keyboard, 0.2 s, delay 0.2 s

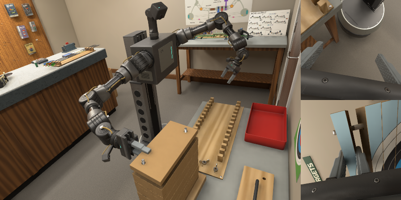R -81 485 469, 81 4 -59, -3 100 3, 20. L 484 660 1316, -53 85 -3, -6 0 100, 110. Base. Camera 785, -7 50 86, 99 14 0

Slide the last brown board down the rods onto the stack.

R> a1 f1 z10
